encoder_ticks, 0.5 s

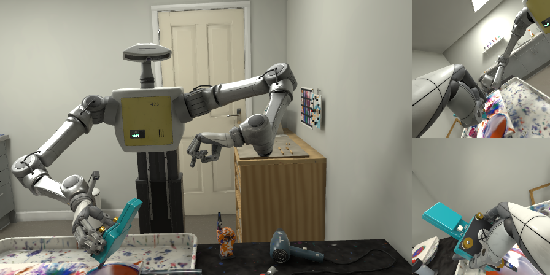R joints 47 38 -64 93 1 -30 134, 747 -8 1002, 25 82 -51, 96 -27 5, 86, tips 10 1 134, 26 104 137, 7 102 136, -10 103 132. L joints 92 80 -119 101 14 55 58, 564 221 1150, 0 -57 -82, 0 82 -57, 0, tips 23 -48 86, 19 -52 135, 7 -47 80, -11 -43 71. Torso joints 797. Base. Camera 1649 283 1437, -98 -2 -18, -1 100 -4
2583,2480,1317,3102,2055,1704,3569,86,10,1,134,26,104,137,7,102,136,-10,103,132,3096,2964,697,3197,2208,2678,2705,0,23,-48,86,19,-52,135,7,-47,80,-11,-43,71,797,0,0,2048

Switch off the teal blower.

2542,2463,1358,3092,1981,1742,3560,71,9,58,124,25,82,139,6,83,134,-10,94,133,3096,2964,697,3197,2208,2678,2705,0,23,-48,86,19,-52,134,7,-47,81,-11,-43,72,797,0,0,2048
